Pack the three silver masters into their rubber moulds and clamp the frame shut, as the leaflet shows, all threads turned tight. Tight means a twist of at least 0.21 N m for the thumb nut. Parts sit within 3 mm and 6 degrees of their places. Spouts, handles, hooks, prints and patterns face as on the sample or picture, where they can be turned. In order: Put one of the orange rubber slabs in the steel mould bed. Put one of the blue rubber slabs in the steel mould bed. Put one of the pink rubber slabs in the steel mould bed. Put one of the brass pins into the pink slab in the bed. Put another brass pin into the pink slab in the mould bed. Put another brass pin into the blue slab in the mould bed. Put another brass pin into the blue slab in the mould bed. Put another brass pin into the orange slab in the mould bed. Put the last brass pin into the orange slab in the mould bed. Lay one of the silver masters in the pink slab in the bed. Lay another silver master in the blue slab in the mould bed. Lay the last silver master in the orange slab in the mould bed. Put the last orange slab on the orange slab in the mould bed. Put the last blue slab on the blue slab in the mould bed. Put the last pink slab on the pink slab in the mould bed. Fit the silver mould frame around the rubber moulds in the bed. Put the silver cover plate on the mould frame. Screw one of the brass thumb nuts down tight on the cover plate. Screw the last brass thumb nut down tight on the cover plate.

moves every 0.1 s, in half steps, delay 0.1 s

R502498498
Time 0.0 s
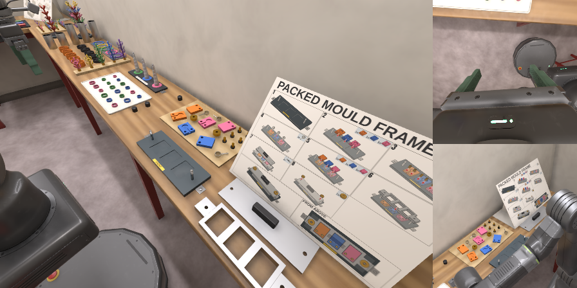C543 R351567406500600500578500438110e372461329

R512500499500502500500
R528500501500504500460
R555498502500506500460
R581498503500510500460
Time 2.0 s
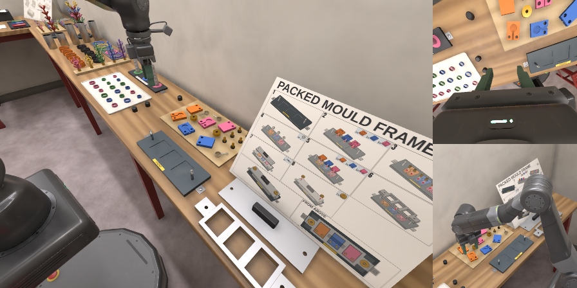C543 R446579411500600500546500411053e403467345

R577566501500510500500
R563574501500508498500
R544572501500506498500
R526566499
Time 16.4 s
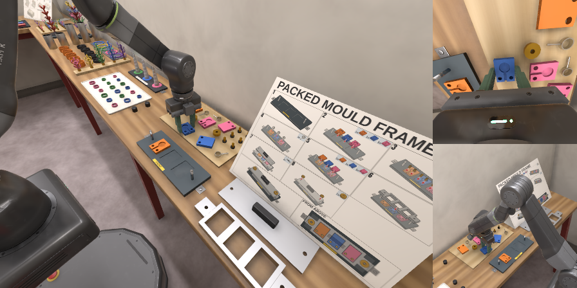C543 R474615392500600499582501557042e429483357

R498500500502500500490
R498500498500500500490
R500500498500500500490
hold
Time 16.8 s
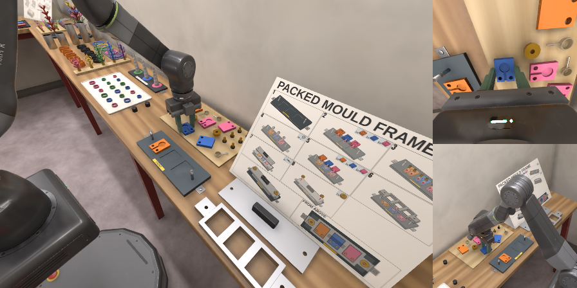C543 R474615392500600500582500557041e429483357

hold
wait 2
R498494500
R498484496500504500500
R496472482500518500500
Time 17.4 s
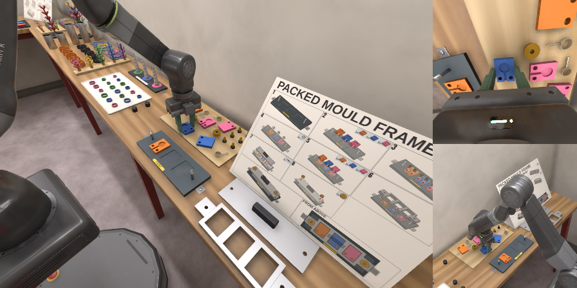C543 R474614392500600500582500557041e429483357

R492466465500538500500
R488470447500558500500
R485480435500572500500
R482490430500578500500
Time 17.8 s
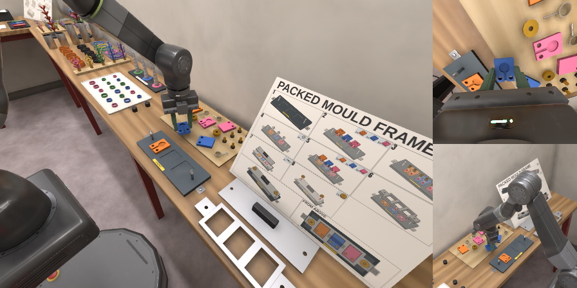C543 R472608383500600500597500526041e426477351

R482496428498578500500
R484500431498576500500
R485500435500572500500
R486502443500564500500
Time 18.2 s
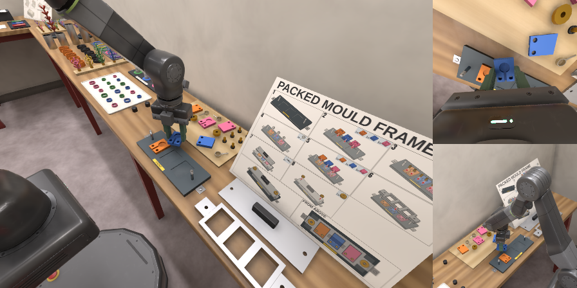C543 R469608368500600500595500469041e425472343

R488504451500554500500
R490506461498542500500
R490506469498532500500
R494506479500522500500
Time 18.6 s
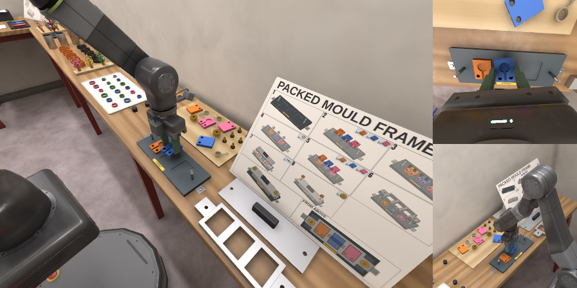C543 R467609358500600500577500436041e424470338

R496506486500516500500
R497510492500510500500
R497514494500506500500
R498510496
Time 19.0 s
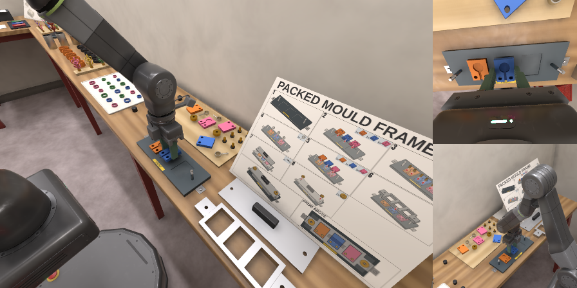C543 R466611356499600500569500428041e425471338

R500504498
hold
hold
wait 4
R498506498
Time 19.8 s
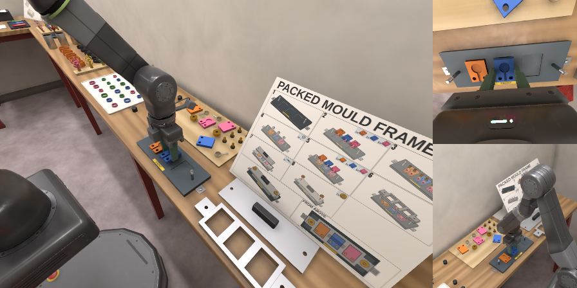C543 R466612355499600500569500427041e427471339

R498510498
R498510498
R498508500
hold
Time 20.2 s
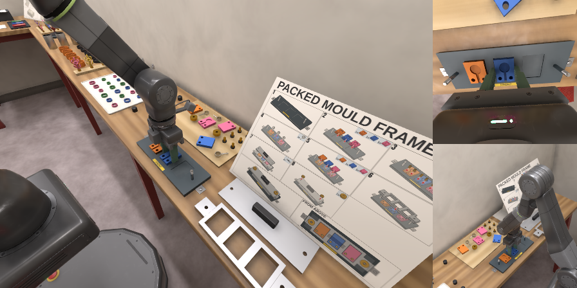C543 R466614355499600500569500427041e428472340

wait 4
R498502498
hold
hold
R498500500500500498511
hold
R498500500500500500500
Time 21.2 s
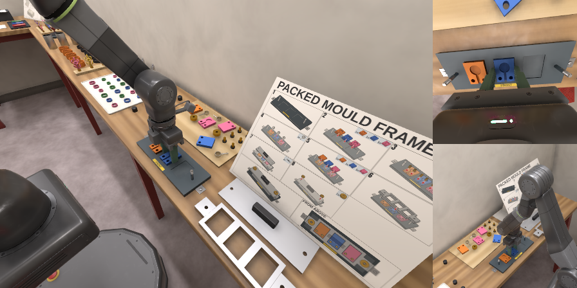C543 R466614355500600500569500427041e428473340

hold
hold
R500498498
hold
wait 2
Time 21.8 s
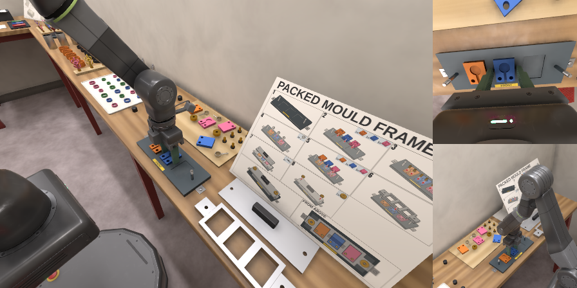C543 R466614355500600500569500427052e428473340

R498492498
R500482502
R510466519500502500500
R523456542
R538462566500504500500
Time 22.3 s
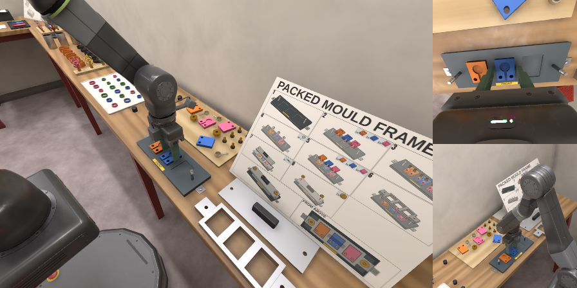C543 R467611357500600500568500427052e426471339

R548476583500506500500
R553490591500506500500
R555496592500506500500
R555498592502506500500
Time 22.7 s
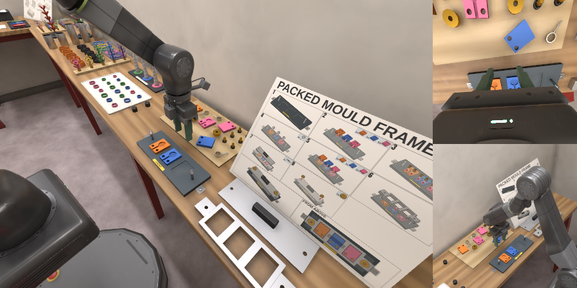C543 R477605374500600500565500424052e427474344

R552498589502506500500
R545502579
R538504566500504498500
R527506547
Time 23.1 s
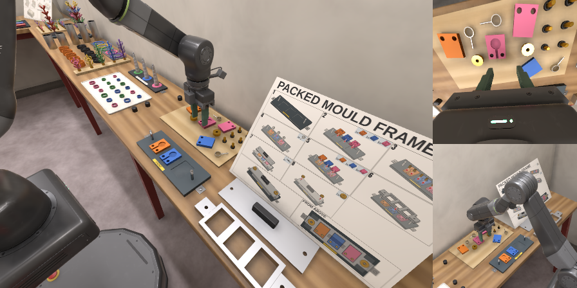C543 R488605394499600500562500422052e434483354

R518508530502502500500
R510508517502502500500
R505510507
R502506504
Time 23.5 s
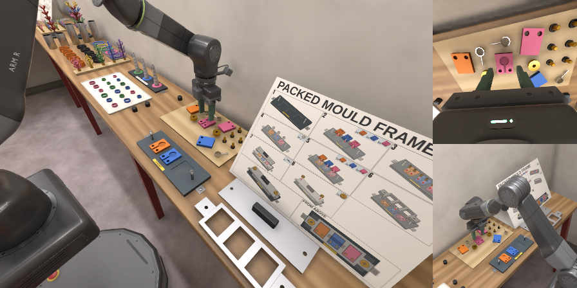C543 R493607402500600500561500420052e436488359

R500504500
hold
hold
hold
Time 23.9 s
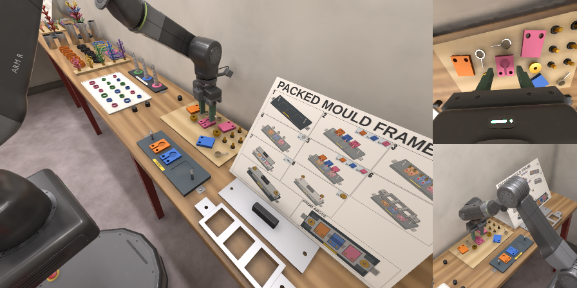C543 R493608402500600500560500420052e437489360

R498514498
R498528496
R498532498
R500524498
R498512498
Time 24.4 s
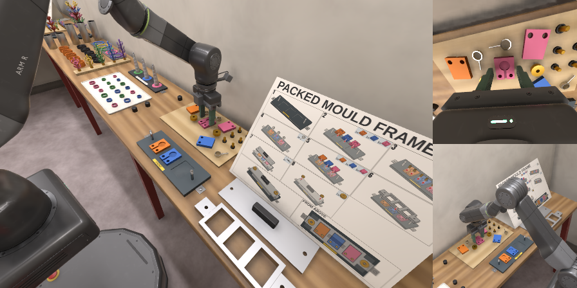C543 R493613402500600500560500420052e438492361

R498504498
hold
R500498500500500500460
R500498500500500500460
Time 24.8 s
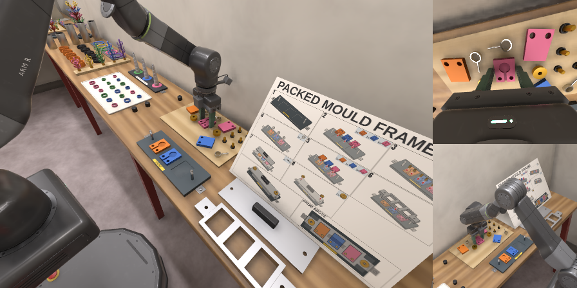C543 R493615402500600500560500420052e439493362

R500498498500500500460
hold
R498498498
hold
R498498500500500500460
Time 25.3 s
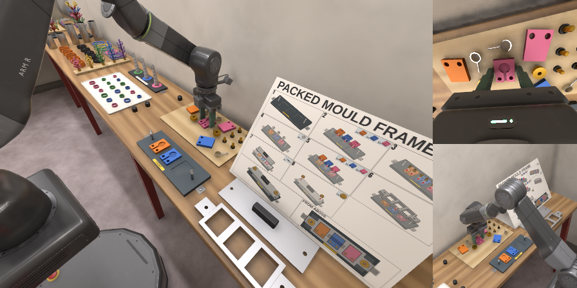C543 R493615402500600500560500420050e439493362

R500498500500500500490
R500500498500500500490
R498500498500500500490
R498498498500500500490
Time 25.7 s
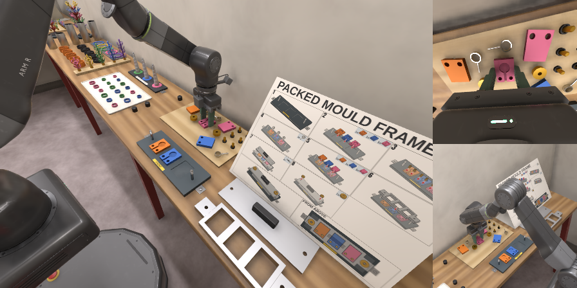C543 R493615402500600500561500420041e439493362

hold
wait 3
R500492498
R497484494
R491472477
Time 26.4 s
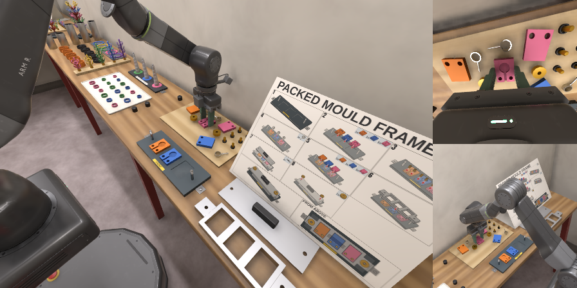C543 R493614402500600500561500420041e439492362

R487466453500498500500
R480470426500496500500
R473482406500496500500
R470492399500496500500
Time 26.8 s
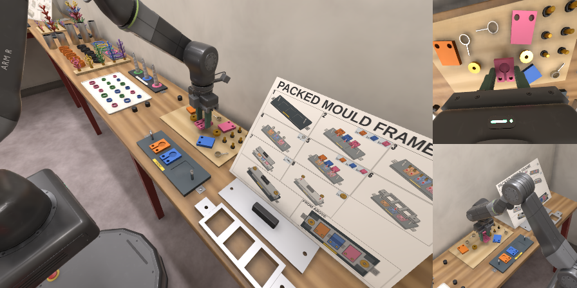C543 R490608390500600500562500422041e436485355

R470496399500494500500
R470498399500494500500
R470498399500494500500
R471500403498494500500
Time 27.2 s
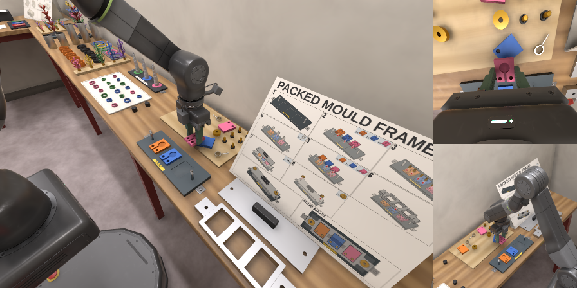C543 R484608367500600501565501424041e433477343

R474502408
R477504424498496498500
R481506440
R485508459500498500500
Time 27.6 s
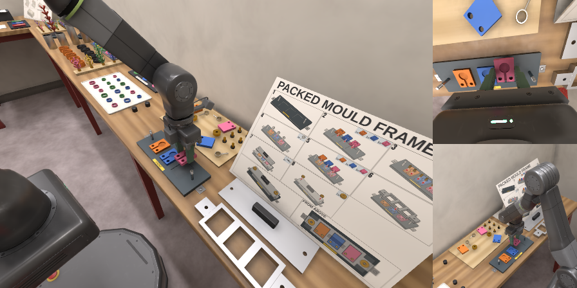C543 R479609349500600500568500427041e432472334

R491508475
R494512487
R497514492
R498510496
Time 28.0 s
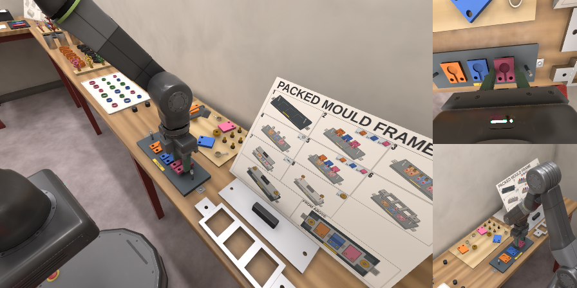C543 R477611344500600500568500427041e433472332

R498506498
hold
hold
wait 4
R498504500
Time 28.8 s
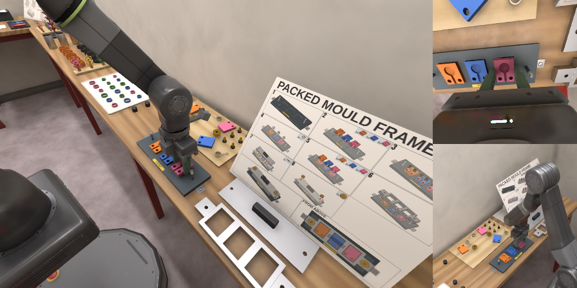C543 R477613344500600500568500427041e434473333

R498508498
R498510498
R498508498
hold
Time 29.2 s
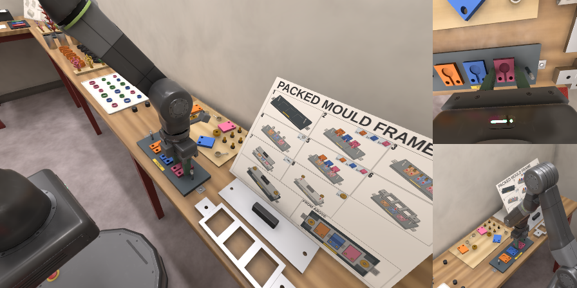C543 R477615344500600500568500427041e435474334

hold
R500500500500500500511
hold
R498498500
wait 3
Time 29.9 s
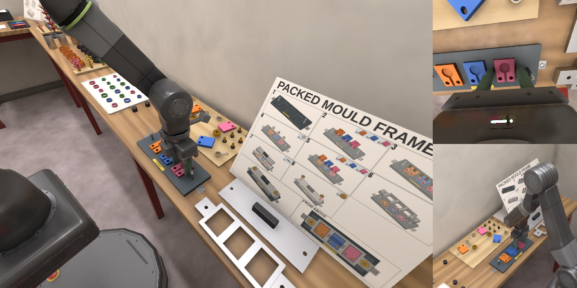C543 R477614344500600500568500427052e435474334

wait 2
R500484498
R502466502
R514452515
R530448533500500500466
